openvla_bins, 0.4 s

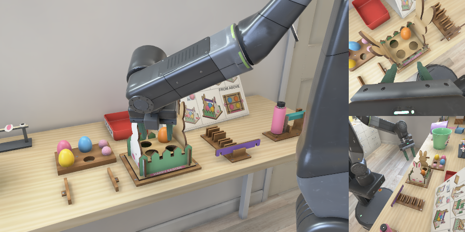R -46 48 741, 3 64 77, 100 4 -8, 56. Base. Camera 1269, 1 -92 -40

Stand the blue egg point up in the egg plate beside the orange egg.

56 141 124 128 60 97 129 128 128 128
